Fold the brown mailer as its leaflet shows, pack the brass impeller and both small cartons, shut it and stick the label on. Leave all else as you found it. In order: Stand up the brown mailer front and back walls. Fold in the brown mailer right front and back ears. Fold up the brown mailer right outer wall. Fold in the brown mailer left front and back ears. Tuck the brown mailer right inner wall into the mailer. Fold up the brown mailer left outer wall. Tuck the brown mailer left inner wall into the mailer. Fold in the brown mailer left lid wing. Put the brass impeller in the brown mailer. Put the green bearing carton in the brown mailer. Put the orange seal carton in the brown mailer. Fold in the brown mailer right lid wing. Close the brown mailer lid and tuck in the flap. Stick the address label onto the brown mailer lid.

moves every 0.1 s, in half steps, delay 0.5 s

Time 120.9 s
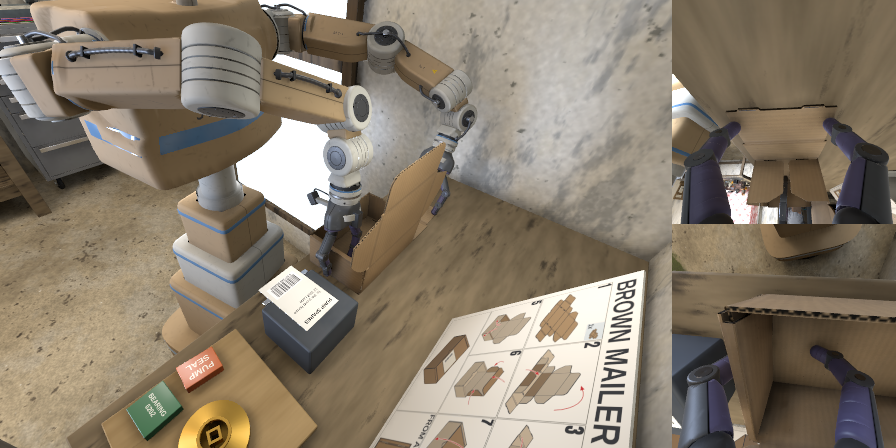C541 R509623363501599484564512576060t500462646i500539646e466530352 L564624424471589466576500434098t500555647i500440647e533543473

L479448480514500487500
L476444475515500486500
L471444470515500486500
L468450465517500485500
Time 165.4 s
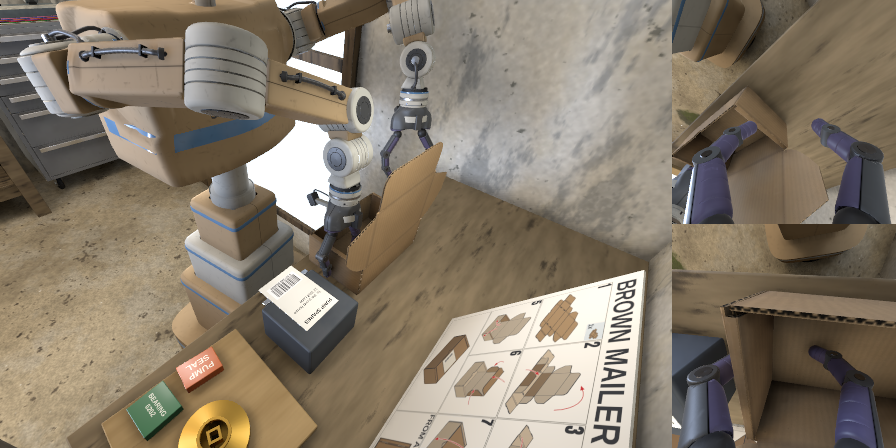C541 R509623362501599484564512576059t500462646i500537646e468529349 L548594413507597476598497517064t500541646i500460646e540512484

L524498486495534496500
L526498485495534496500
L525498488496534498500
L525496488495534499500
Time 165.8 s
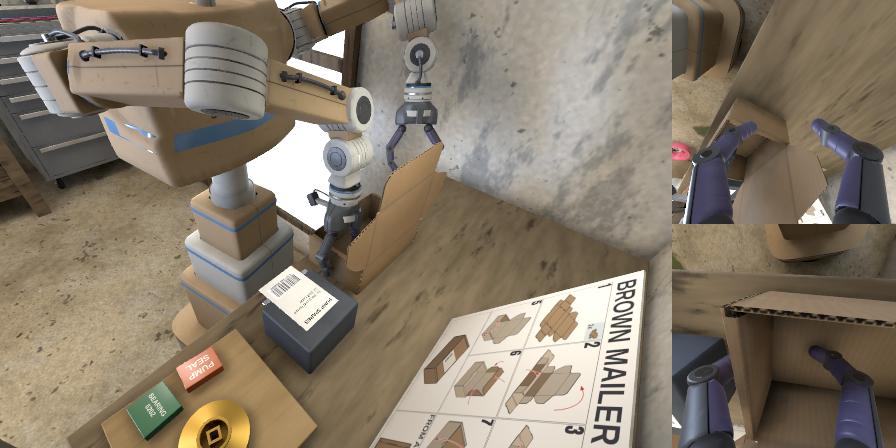C541 R509623362501599484564512576059t500462646i500537646e468529349 L552593415507595470599490492064t500541646i500460647e541513488

L524498486494534497500
L526498485495534496500
L527498487495534496500
L524498486496532498500
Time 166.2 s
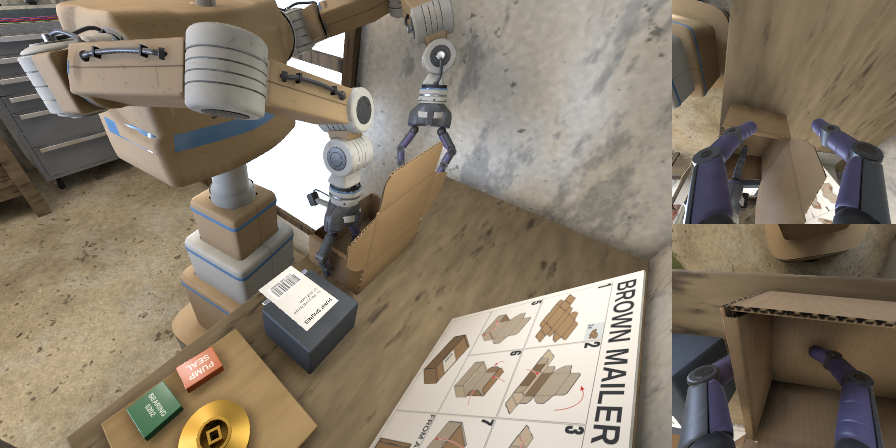C541 R509623362501599484564512576059t500462646i500537646e468529349 L558593411501594466594488467064t500541646i500460647e541514486

L514498492496520498500
hold
L499498503
L498496501500500500500
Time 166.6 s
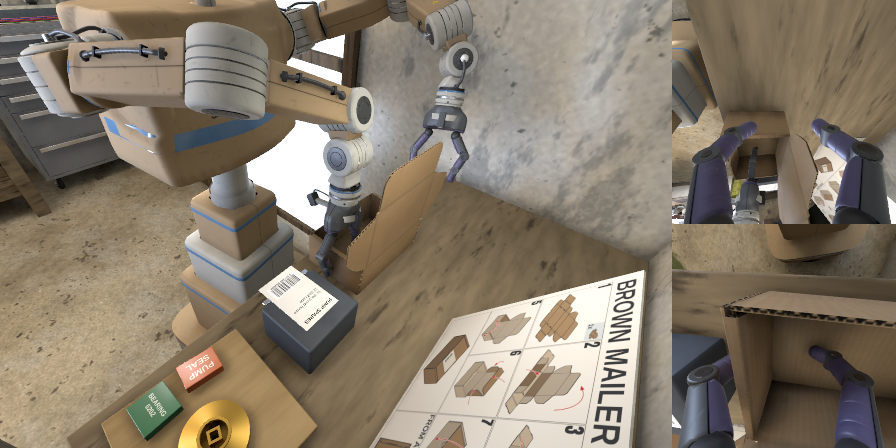C541 R509623362501599484564512576059t500462646i500537646e468529349 L564593408493593464581485444064t500541646i500460647e541516481

hold
hold
hold
hold
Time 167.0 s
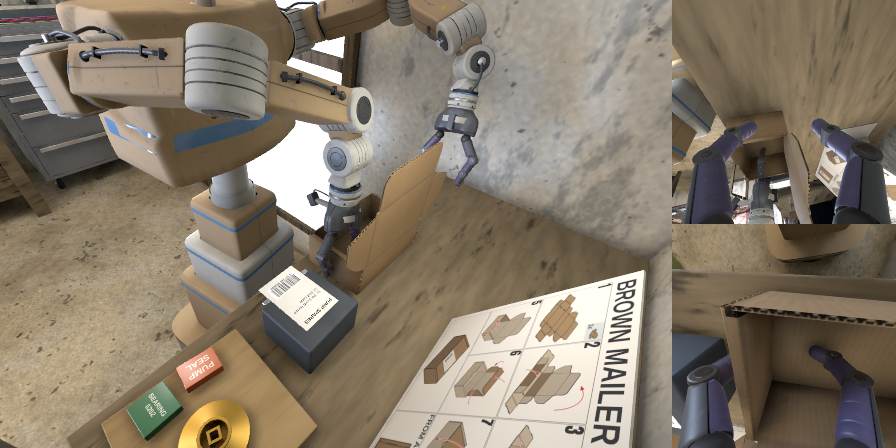C541 R509623362501599484564512576059t500462646i500537646e468529349 L567593406489592463574483435064t500541646i500460647e540516478

L501498502
hold
hold
L476502479
L452504458
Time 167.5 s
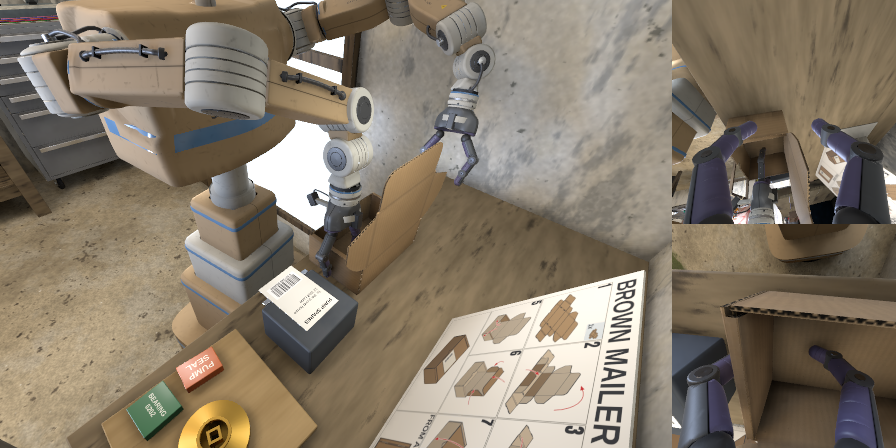C541 R509623362501599484564512576059t500462646i500537646e468529349 L567593406489593464574483434064t500541646i500460647e540516478

L445504465
L447502485
Ri500529500 L451500508
L453500523
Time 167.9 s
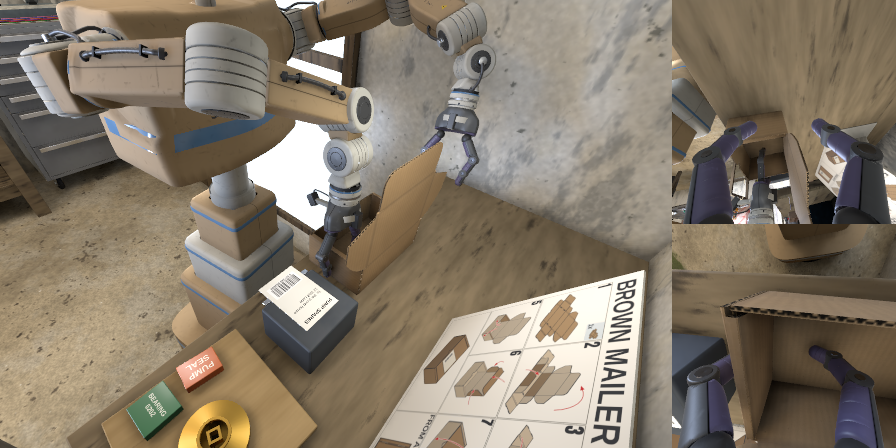C541 R509623362501599484564512576059t500462646i500537646e468529349 L565593405489592463573483434064t500541646i500460647e540516477

L450502525t500499501
L446502518
L444502503
Ri500525500 L443502489t500495500e495494487
